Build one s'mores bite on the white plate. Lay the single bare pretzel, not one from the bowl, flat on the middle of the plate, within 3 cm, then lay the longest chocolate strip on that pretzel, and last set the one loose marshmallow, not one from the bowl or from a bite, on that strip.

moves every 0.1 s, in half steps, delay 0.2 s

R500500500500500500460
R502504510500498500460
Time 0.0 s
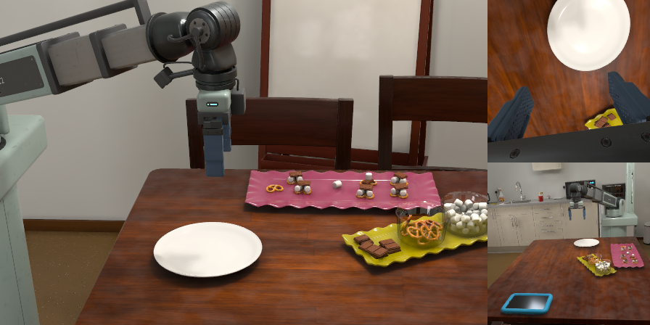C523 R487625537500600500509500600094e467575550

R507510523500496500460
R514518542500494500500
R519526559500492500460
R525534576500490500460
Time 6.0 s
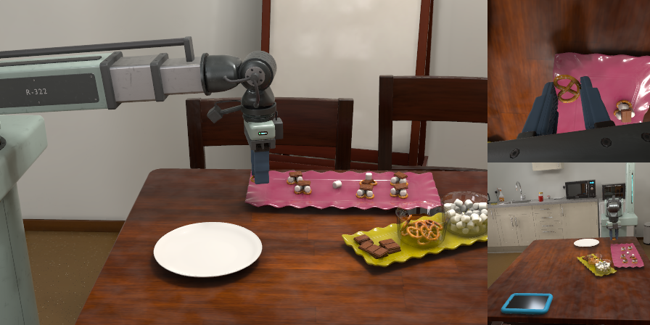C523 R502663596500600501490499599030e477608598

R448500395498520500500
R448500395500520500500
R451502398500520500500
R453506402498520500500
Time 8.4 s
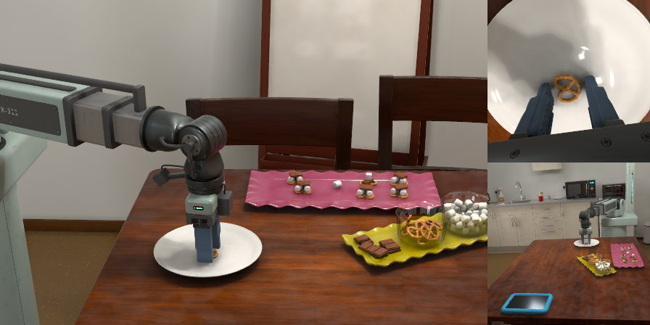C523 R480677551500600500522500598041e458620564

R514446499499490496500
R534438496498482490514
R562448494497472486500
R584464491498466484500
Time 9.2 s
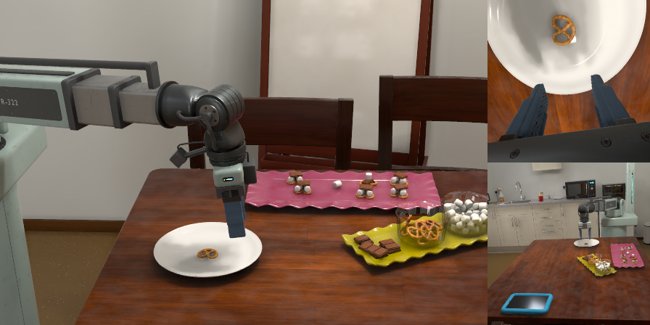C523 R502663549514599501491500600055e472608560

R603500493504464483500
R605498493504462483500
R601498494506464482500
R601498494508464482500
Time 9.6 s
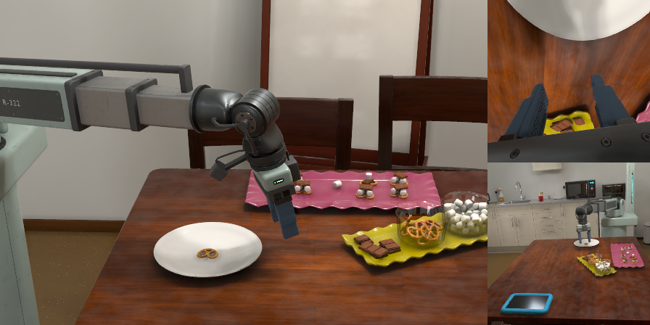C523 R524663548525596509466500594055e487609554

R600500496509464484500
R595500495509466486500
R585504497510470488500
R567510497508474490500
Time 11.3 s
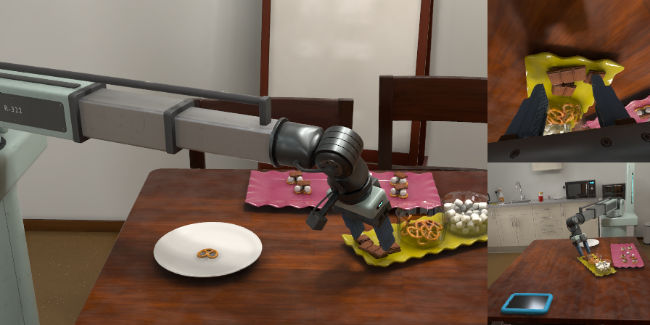C523 R555671548533588533430500571055e514620541

R502512502
R502508502
hold
hold
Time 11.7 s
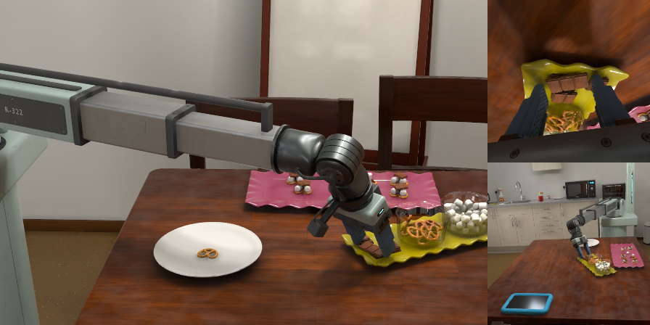C523 R556674548533588533430500571055e514622541

R500500500500500500497
hold
hold
hold
hold
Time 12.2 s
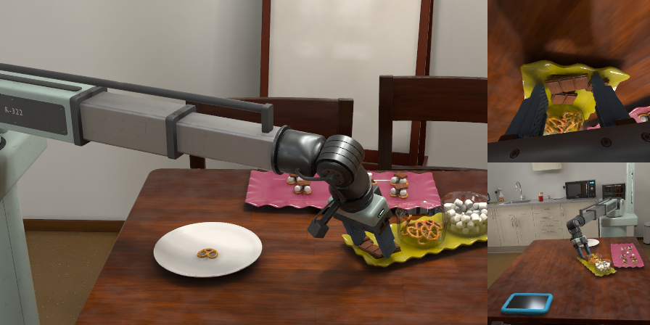C523 R556674548533588533430500571054e514622541

R500500500500500500497
hold
R500500500500500500497
hold
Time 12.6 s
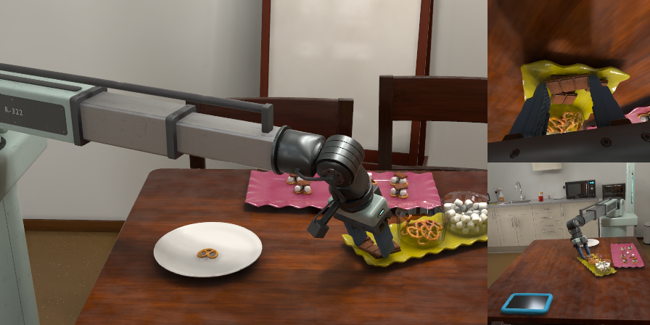C523 R556674548533588533430500571049e514622541

hold
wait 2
R500488500
R498474500
R488458501500496500500
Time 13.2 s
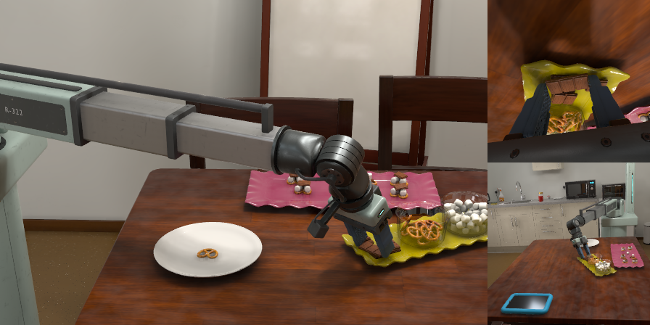C523 R556674548533588533430500571049e514622541

R474452502500492500500
R443456503502486500500
R415468505502480500500
R395486505500476500500
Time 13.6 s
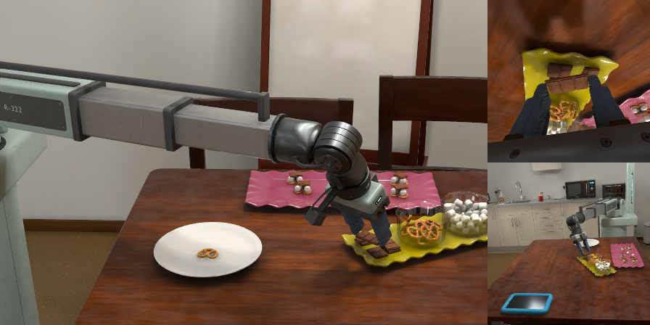C523 R552665549532588534427500569049e510614541

R387496507500474500500
R382500506500474500500
R387500507500474500500
R384500505500474502500
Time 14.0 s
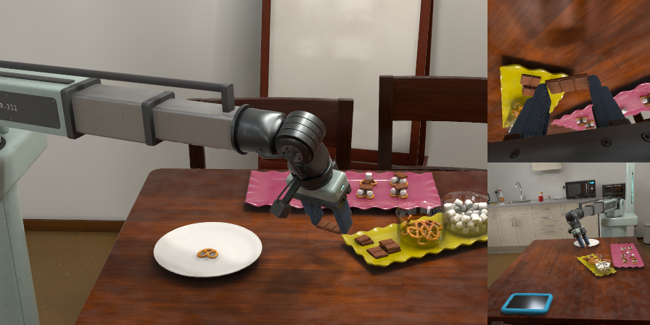C523 R528662550526588540416500554049e492612540

R384500505500474502500
R384500505500474500500
R384500505500472500500
R392504504500474500500
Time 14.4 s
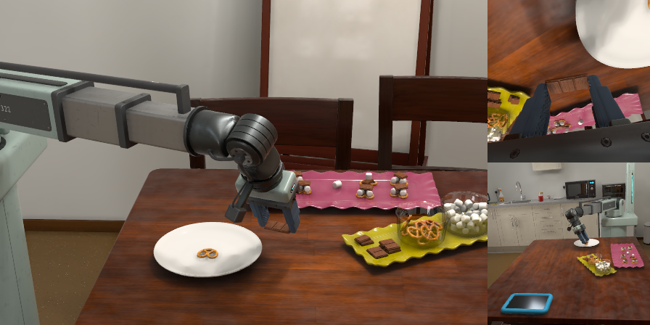C523 R504662551518588544407500537049e473612540

R402508503500478502500
R423524503498482502500
R445540502498484500500
R469548501500490500500
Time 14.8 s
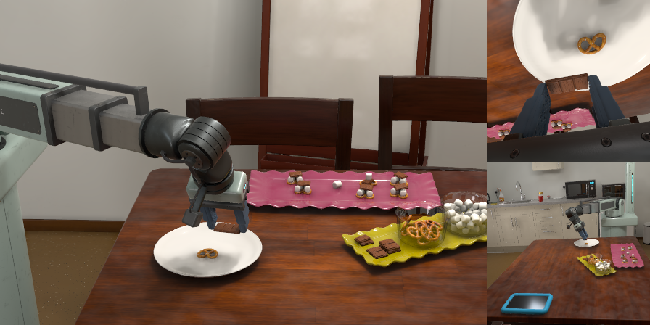C523 R486663552511588546403500523049e458614541

R490542500
R498532498
R500524500
R500512500
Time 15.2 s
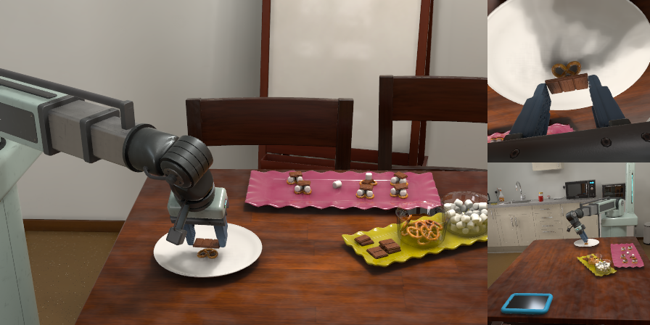C523 R480672552508588546402500517049e456622541

hold
hold
R500500500500500500510
hold
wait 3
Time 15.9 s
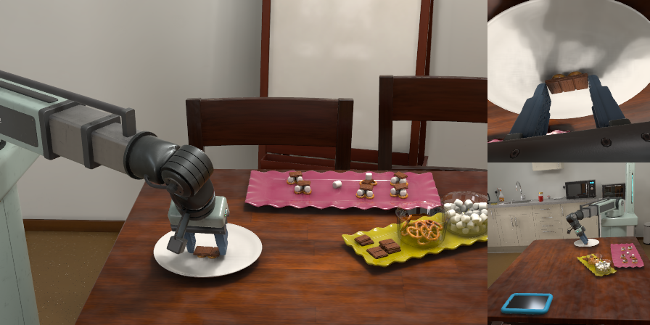C523 R480674552508588546402500517049e456623541

hold
hold
hold
R500486500
R502470502
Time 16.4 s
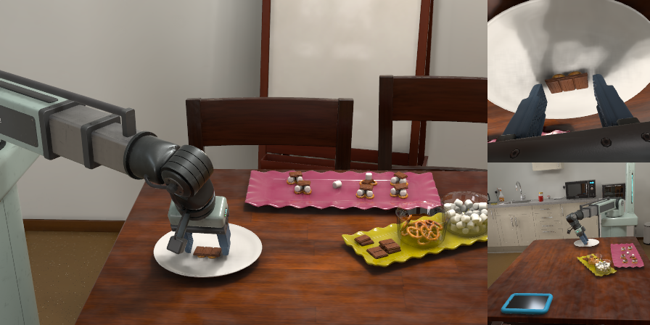C523 R480674552508588546402500517059e456623541

R510452508496506501500
R523446521494510501465
R544456541490516502500
R565472559488522503500
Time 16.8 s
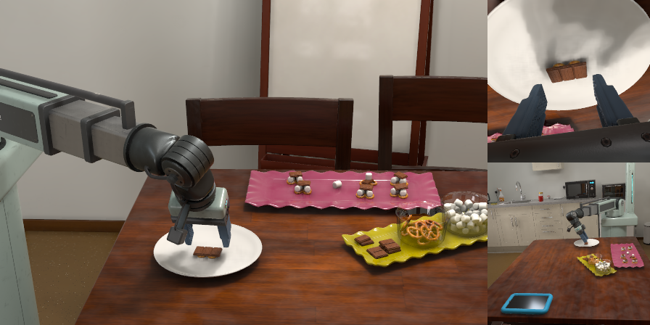C523 R481667553509589545402500520059e457615544

R573488572487526505500
R576498573487526505500
R576502573487524505500
R576502573487524505500
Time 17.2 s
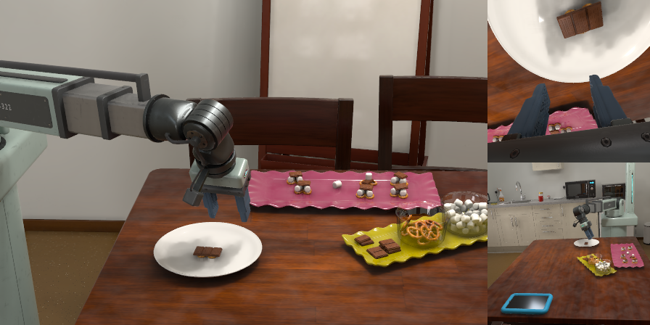C523 R494662565512593535406499535042e467610560

R576502575487526505500
R576500573487526507500
R576500573487526507500
R575500571490524508500
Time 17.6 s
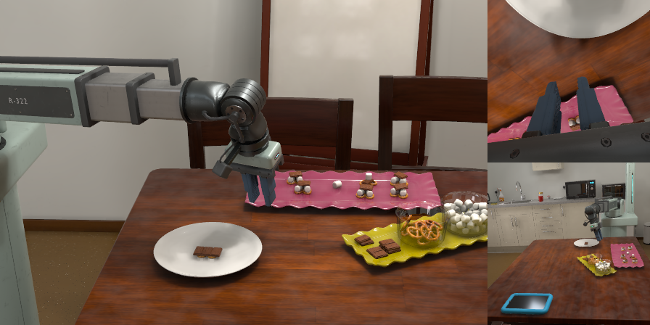C523 R512663583514597522415500553024e480609579

R574502574490524508500
R574500574490526508500
R574500574490526508500
R574500574490524510500
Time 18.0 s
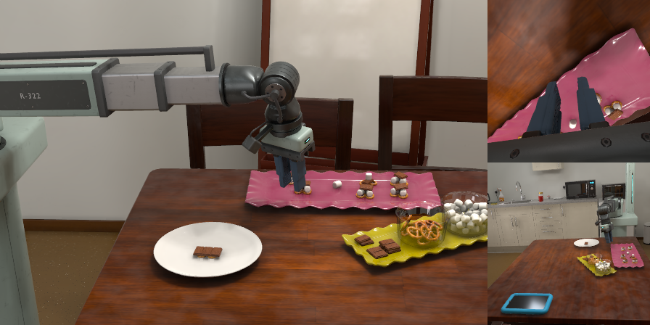C523 R527663597510599512426500567024e496608596

R569502571490522510500
R562504564492522510500
R551510554494520508500
R540518540495516507500
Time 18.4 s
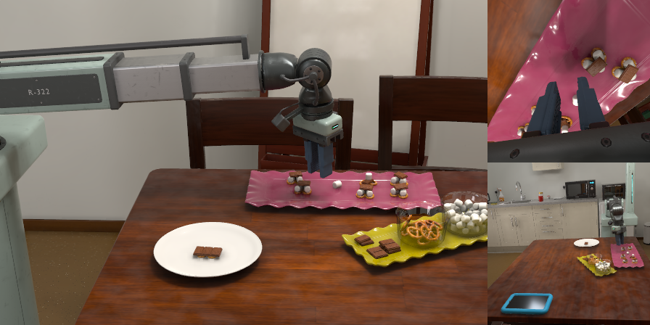C523 R539663610505600504436500577024e514607612

R524526525497512505500
R510530510497508505500
R501520504498504502500
hold
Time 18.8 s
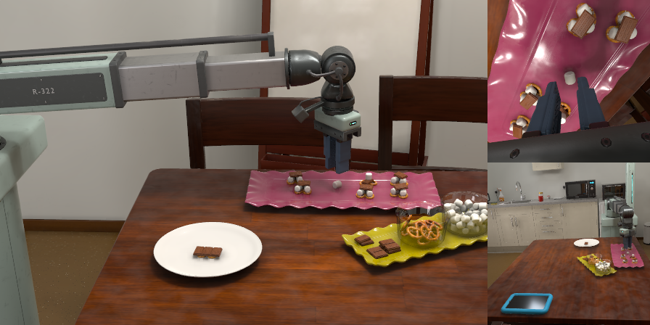C523 R547668618500600500446500584024e521611619

hold
hold
R500508500
R500518498500498500500
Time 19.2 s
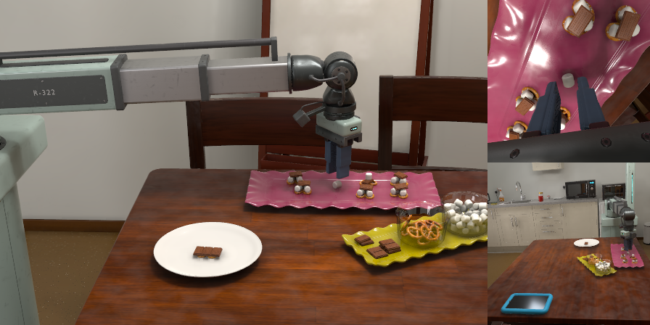C523 R547669618500600500446500584024e522612619

R500522498500496500500
R500522500500496500500
R500520500
R500518500500498500500
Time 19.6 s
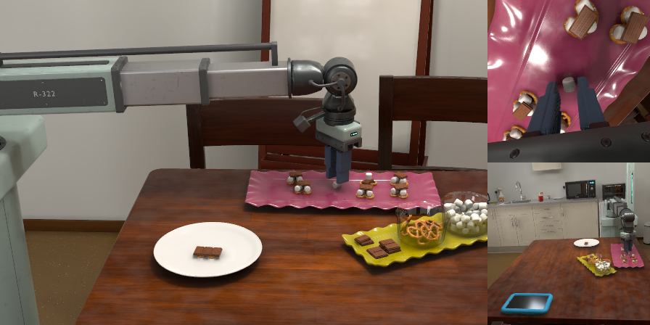C523 R547673618500600500444500583024e522616619

R500512500
R500510500
hold
R500502500
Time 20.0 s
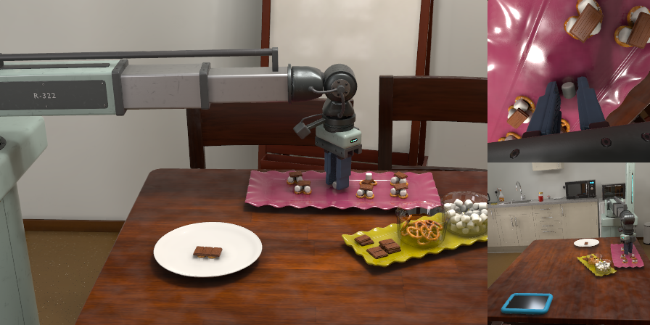C523 R547676618500600500444500583024e522618619

R500500500500500500497
R500500500500500500496
hold
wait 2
R500500500500500500497
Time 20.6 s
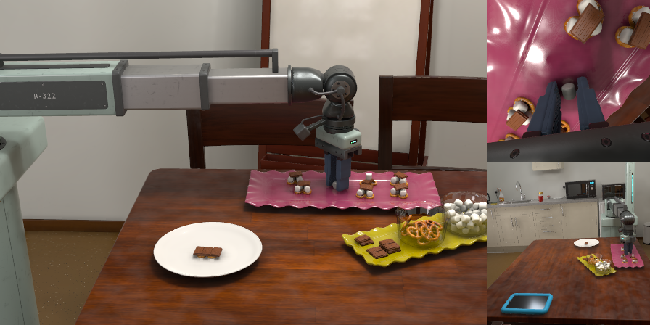C523 R547676618500600500444500583020e521619619

hold
R500500500500500500497
hold
R500500500500500500497
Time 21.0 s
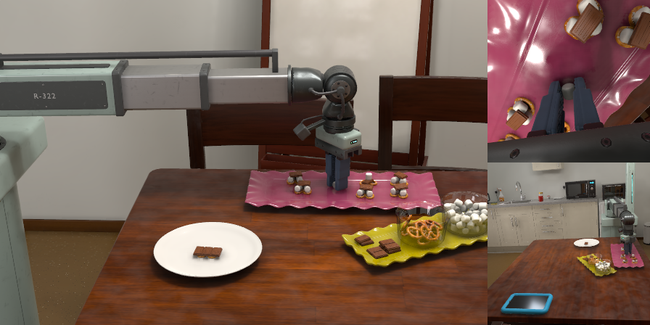C523 R547676618500600500444500583014e521619619

hold
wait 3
R500488500
R500474500
R495458497500498500500
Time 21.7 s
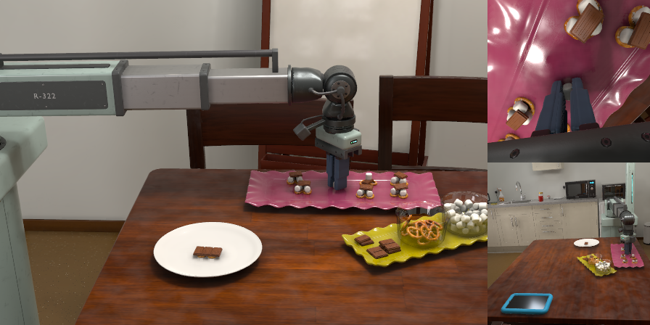C523 R547676618500600500444500583011e521618619

R487448489500494500500
R466450467500486500500
R447462446500480500500
R429478432500476500500
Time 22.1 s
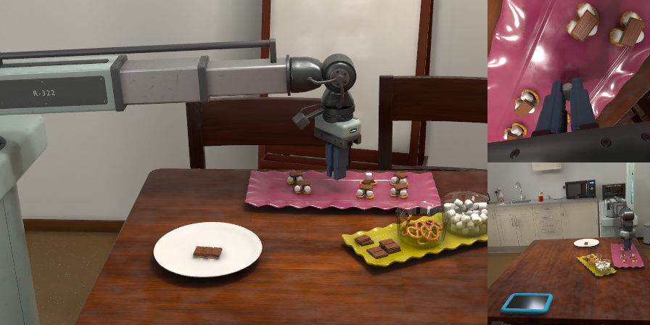C523 R545667616500600500441500581011e519610616

R424492425500474500500
R424498425500474500500
R423498423500474500500
R420500419500474500500
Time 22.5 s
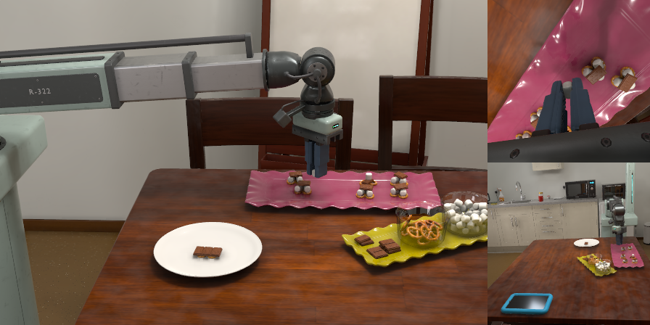C523 R531663602500600500428500570011e504607604

R420500419498474500500
R421500423498474500500
R421500423498474502500
R421500421500474502500
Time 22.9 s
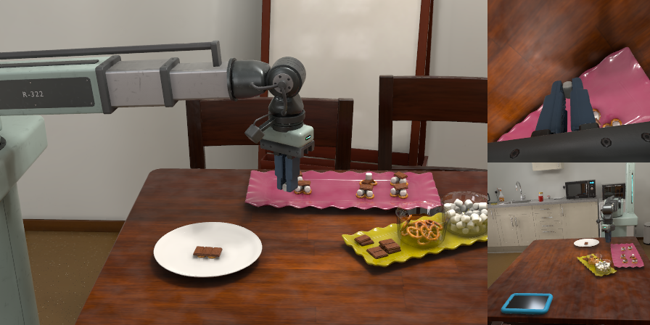C523 R514663586501600500417500555011e488607590

R423500423500474500500
R421500421500474500500
R423500423498474500500
R426502426498476500500
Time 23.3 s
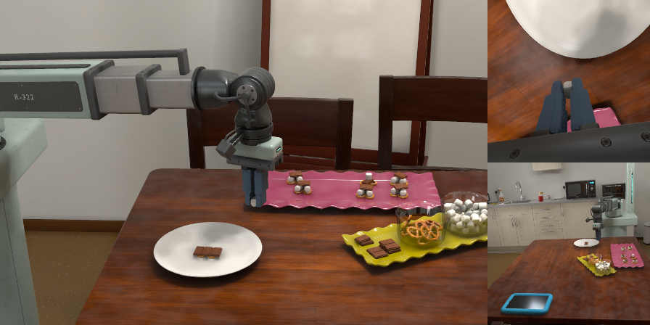C523 R498663570500600501408500539011e473607577

R434506435498478500500
R447520448500482500500
R461534462500484500500
R479542478
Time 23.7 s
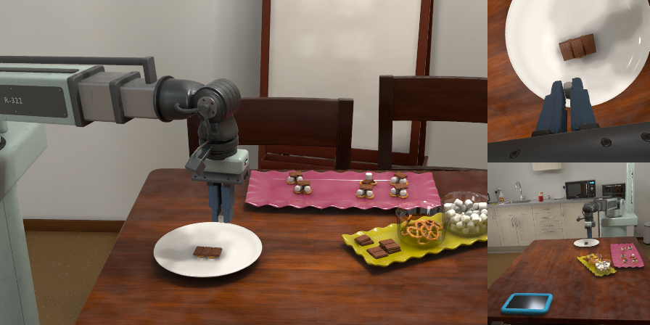C523 R484664555500600500403500523011e461609566

R490542490
R497532497
R500522500
hold
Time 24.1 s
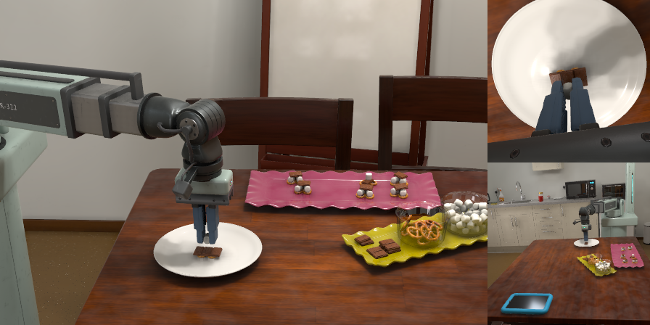C523 R480672551500600500402500518011e458616564

hold
hold
R500500500
R500500500500500500516
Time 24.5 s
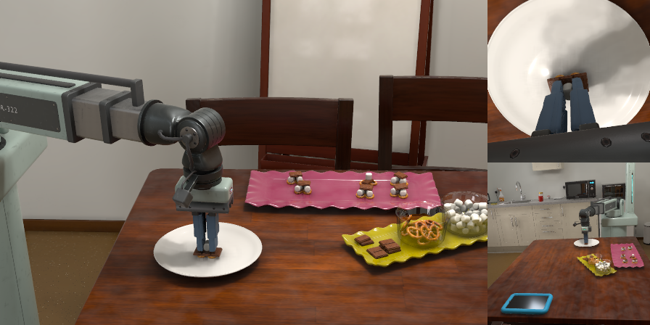C523 R480674551500600500402500518011e458617564

hold
hold
hold
hold
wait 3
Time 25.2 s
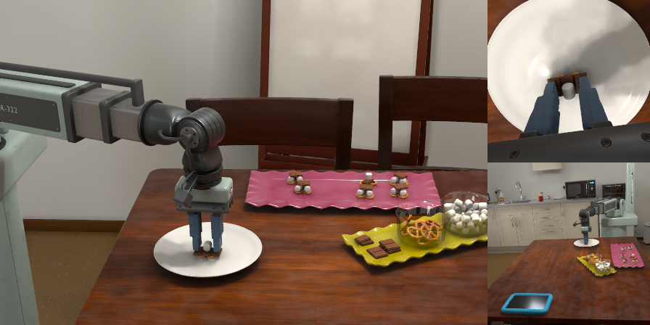C523 R480674551500600500402500518027e458617564

R500484500
R500466500500500500540
R500444498500500500540
R499430494500500500540
R497428488500500500540
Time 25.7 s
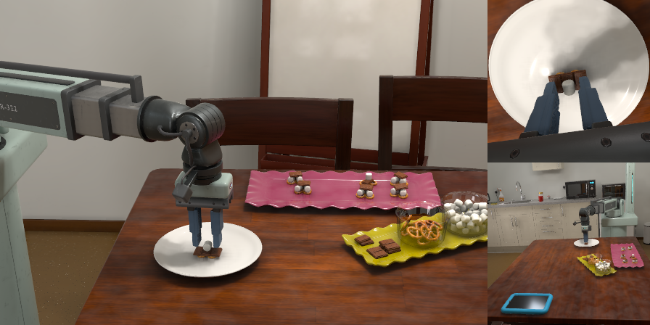C523 R480669551500600500402500518027e458611564

R496434482500500500540
R497448478500500502540
R498462480500500502540
R499482488500500500540
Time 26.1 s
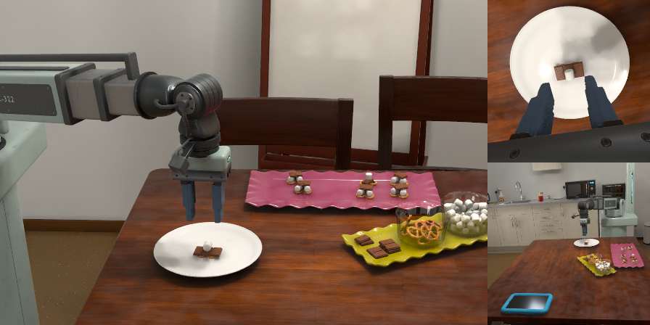C523 R479654548500600500402500518054e458600561

hold
hold
R500500500
hold
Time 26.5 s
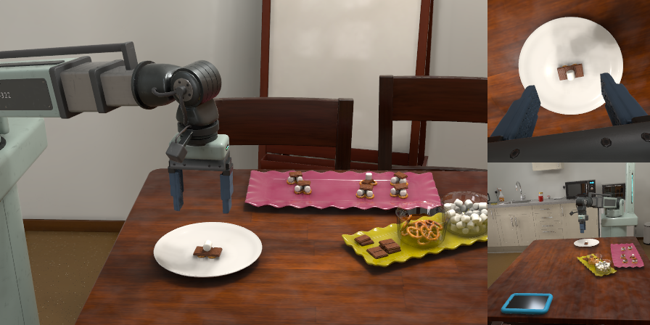C523 R479651546500600500402500518085e458598559

hold
hold
hold
hold
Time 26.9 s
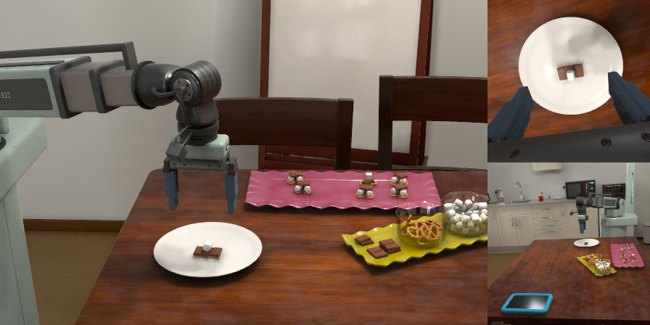C523 R479651546500600500402500518094e458598559

hold
hold
hold
hold
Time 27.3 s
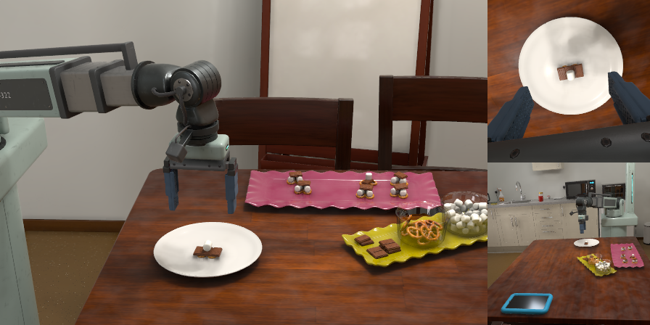C523 R479651546500600500402500518094e458598559

hold
hold
hold
hold
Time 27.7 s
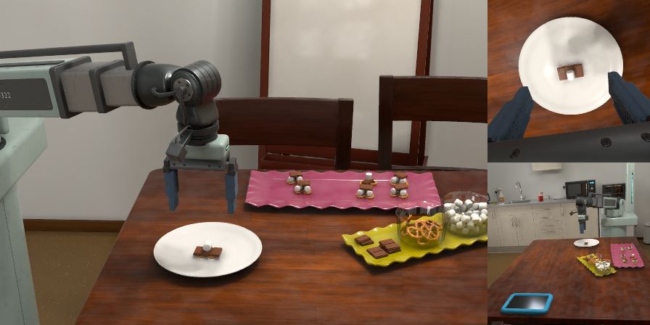C523 R479651546500600500402500518094e458598559

done
